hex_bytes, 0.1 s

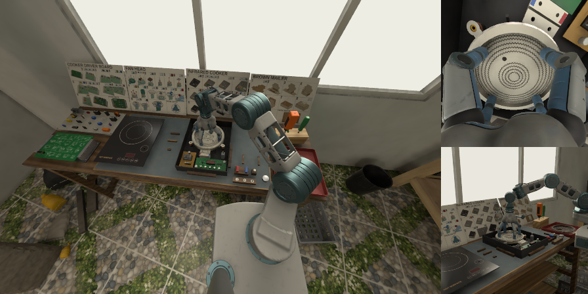R -77 690 573, -1 100 1, -89 -1 46, 135, tips 0 -78 158, 76 0 158, 0 76 158, -77 0 158. Base. Head 3 55. Camera 760, 0 82 57, 100 0 0

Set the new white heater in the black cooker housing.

8008008008008008003488008008008008008008007F280480F800804800800800800800
